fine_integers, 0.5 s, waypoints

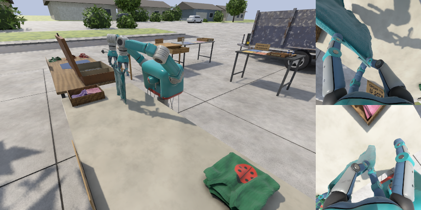R 464 -101 314, 11 2 -99, -99 1 -11, 0, tips 0 -6 125, 76 0 122, 0 4 127, -76 0 121. L 467 114 308, 11 -1 -99, -99 1 -11, 0, tips 0 2 124, 76 0 122, 0 -11 125, -83 0 119. Base. Camera 892 1174 640, -50 -72 -49, -82 58 -1
46426,-10063,31427,-21507,21638,-1022,0,0,-640,12515,7566,0,12169,0,427,12713,-7623,0,12130,46686,11447,30799,-21562,21903,-1300,0,0,198,12396,7644,0,12153,0,-1069,12472,-8293,0,11888,0,0,0

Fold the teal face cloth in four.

46314,-9401,30886,-21781,21877,-776,0,0,1476,11145,7631,0,12183,0,-2685,10648,-7480,0,12240,46491,12815,30319,-21740,21922,-752,0,0,-1617,11173,7521,0,12211,0,1654,10662,-8528,0,11705,-22,0,0
